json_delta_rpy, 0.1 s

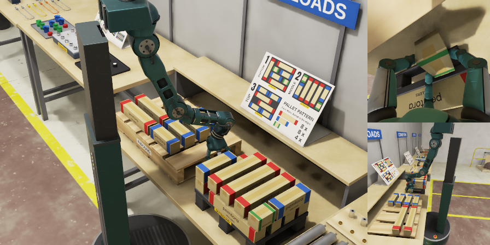R 410 -42 87, 10 -31 -95, 73 -62 28, 63, tips 0 -33 152, 47 27 153, -29 17 152. Base. Camera -315 -1627 1520, 27 78 -56, 95 -33 -1

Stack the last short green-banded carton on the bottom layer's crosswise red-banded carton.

{"arm": {"position": {"x": -0.5, "y": 3.1, "z": 9.4}, "rotation": {"roll": 0.2, "pitch": 0.2, "yaw": 3.8}, "grip": 0.27, "index": {"index_x": -2.6, "index_y": -0.8, "index_z": -1.0}}}
